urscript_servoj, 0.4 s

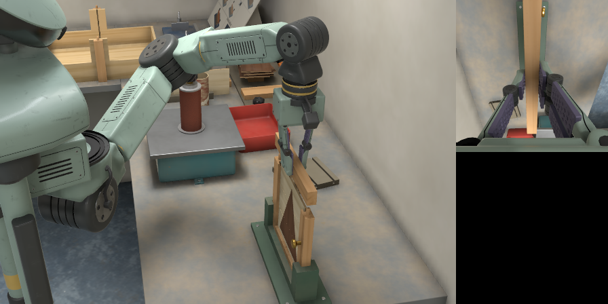R joints -39 109 62 106 62 109 33, 613 -132 261, 0 0 -100, -94 34 0, 17. Torso joints 620. Base. Camera -9 -918 889, 44 73 -52, 86 -52 0
servoj([-0.6825, 1.9041, 1.0871, 1.8507, 1.0870, 1.9058, 0.5839])
rq_move(218)
set_torso([0.620])
set_base([0.000, 0.000, 0.0000])

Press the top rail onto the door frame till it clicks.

servoj([-0.7105, 1.9242, 1.1312, 1.8843, 1.0778, 1.8443, 0.5946])
rq_move(254)
set_base([0.000, 0.000, -0.0005])
